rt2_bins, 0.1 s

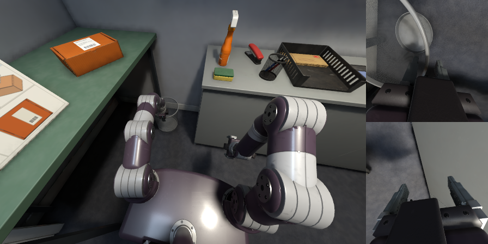R 373 -191 427, 51 1 -86, 86 -1 51, 94. L 601 299 288, 17 4 -98, -95 -24 -18, 40. Base. Head 12 54. Camera 14 15 1112, 57 12 -81, 20 -98 0

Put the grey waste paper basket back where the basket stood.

0 128 128 128 128 128 128 0 130 129 118 128 128 128 158 128 128 128 128 128
